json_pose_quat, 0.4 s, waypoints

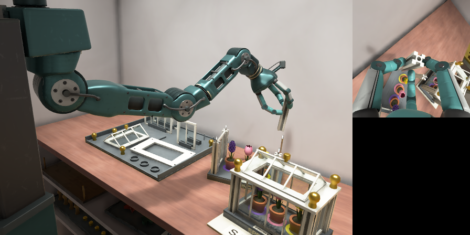R 643 -444 272, 3 -70 -72, -100 -6 1, 27, tips 0 -23 152, 18 11 152, -19 11 152. Base. Camera -392 -540 573, 84 42 -34, 45 -89 2
{"arm": {"position": [0.643, -0.444, 0.272], "rotation": [0.261, 0.675, -0.634, 0.271], "gripper": 0.027, "thumb": [0.000, -0.023, 0.152], "index": [0.018, 0.011, 0.152], "middle": [-0.019, 0.011, 0.152]}, "base": [0.000, 0.000, 0.000]}

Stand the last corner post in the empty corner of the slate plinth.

{"arm": {"position": [0.639, -0.451, 0.269], "rotation": [0.265, 0.669, -0.640, 0.269], "gripper": 0.012, "thumb": [0.000, -0.017, 0.150], "index": [0.017, 0.007, 0.152], "middle": [-0.018, 0.007, 0.151]}}
